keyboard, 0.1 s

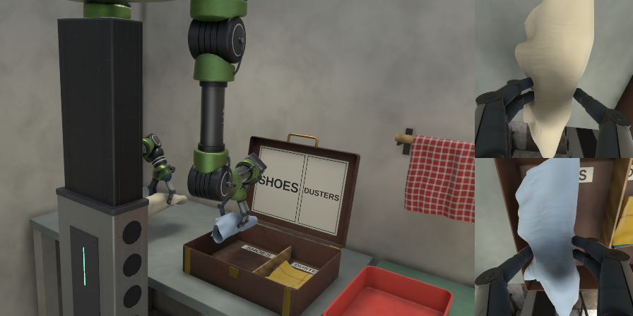R 14 582 1444, 0 100 1, 84 1 -54, 58, tips 0 -40 145, 12 35 146, -12 35 146. L -289 584 1655, 0 100 1, 84 0 -54, 58, tips 0 38 145, 12 -38 147, -12 -36 146. Base. Camera 1532, 1 23 97, 100 -5 0

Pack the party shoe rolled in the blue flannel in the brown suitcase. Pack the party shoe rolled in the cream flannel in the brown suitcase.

R> d6 s4 x15 L> d5 r1 s3 x15
